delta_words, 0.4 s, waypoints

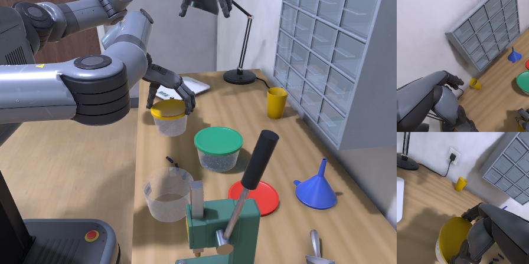R -82 413 794, 5 100 6, 99 -5 -10, 96, tips 17 -17 120, 29 102 125, 6 105 125, -17 98 121. L 15 177 880, 0 100 0, -100 0 1, 96, tips 17 13 122, 29 -106 123, 6 -107 125, -18 -107 121. Camera 491, -1 54 84, 100 1 0

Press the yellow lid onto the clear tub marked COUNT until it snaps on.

R down 5 near 1 tipleft 1 close 7t499517505i500495502m500494501r500498501
